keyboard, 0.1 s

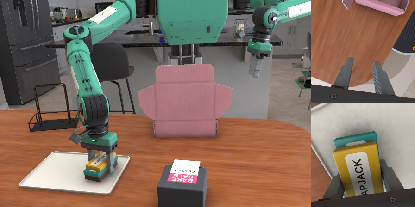R -198 519 868, 0 100 0, -92 0 40, 55. L 365 301 1155, -14 99 0, -6 -1 100, 34. Base. Camera 542, -2 33 94, 100 5 0

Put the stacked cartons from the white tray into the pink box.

R> r17 x2
